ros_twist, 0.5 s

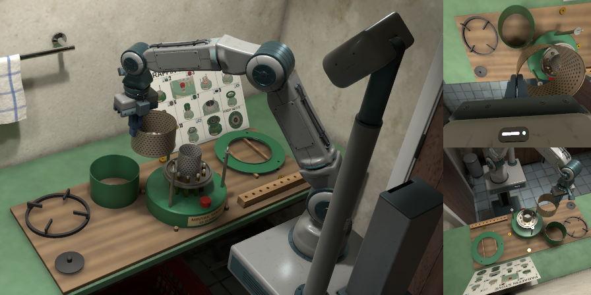R 531 309 331, 0 0 -100, 3 -100 0, 3. Base. Camera -630 977 1253, 62 -53 -58, -58 -81 12

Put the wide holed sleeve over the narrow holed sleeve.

twist: {linear: {x: -0.040, y: -0.203, z: 0.002}, angular: {x: 0.00, y: 0.00, z: 0.00}}
gripper: {position: 0.000}
cmd_vel: {linear: {x: 0.000, y: 0.000}, angular: {z: 0.000}}
